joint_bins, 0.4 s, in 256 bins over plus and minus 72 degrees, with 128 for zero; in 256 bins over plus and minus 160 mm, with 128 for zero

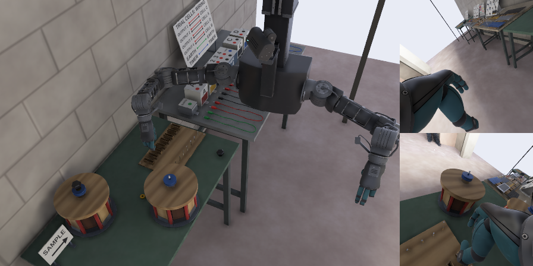R joints 58 76 -40 97 93 -82 -2, 514 -428 177, -19 5 -98, 91 38 -16, 22, tips 16 21 106, 17 72 107, 6 43 74, -10 40 66. L joints 66 70 -31 92 74 -92 9, 547 488 283, -3 2 -100, -100 4 3, 71, tips 15 -4 124, 24 -90 125, 6 -89 125, -10 -41 66. Torso joints 229. Base. Camera 1488 306 1434, -63 -32 -71, -39 92 -6

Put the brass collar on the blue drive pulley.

134 104 119 96 119 140 99 60 129 126 128 128 130 129 128 128 129 128 128 129 128 128 128 128 128 128 128 187 128 128 128 128 128 128 128 128 128 128 128 128 127 128 128 128
